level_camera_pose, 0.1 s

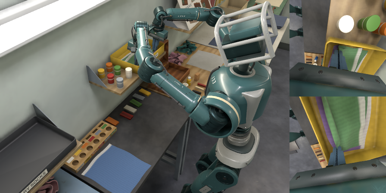R 60 775 1349, -10 99 7, -84 -12 53, 2. L -37 777 1192, -11 99 6, -84 -12 53, 2. Base. Camera 1958, 0 65 76, 100 0 0
R515694587490599507416488553002 L491694548489599506416488553002 B500500500

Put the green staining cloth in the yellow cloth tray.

R516694587492599506416490553000 L491695548491599506416490553000
